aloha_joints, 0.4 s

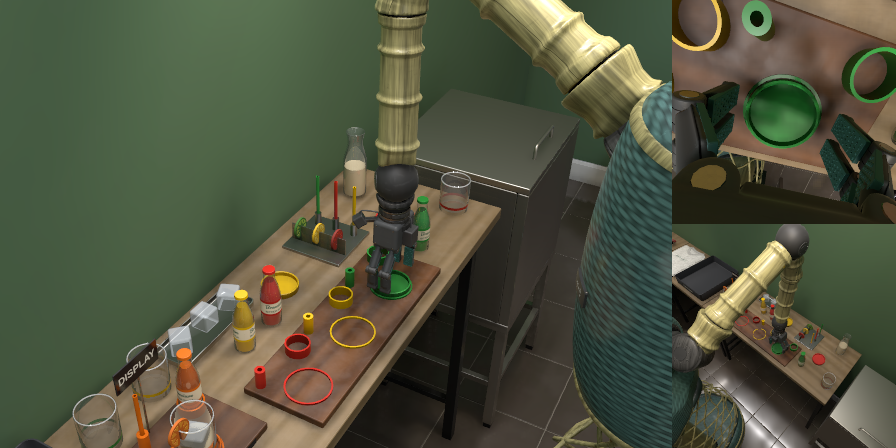R joints 129 28 -14 128 50 7 -56, 472 -437 890, 1 0 -100, -42 -91 0, 96. Torso joints 793. Base. Camera 463 911 1946, 8 -82 -57, -100 -9 0
[2.257, 0.488, -0.252, 2.240, 0.873, 0.124, -0.972, 0.85, 0.793, 0.000, 0.000, 0.000]

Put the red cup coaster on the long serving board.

[2.401, 0.295, -0.411, 2.292, 0.882, -0.092, -0.945, 0.85, 0.792, 0.000, 0.000, 0.000]
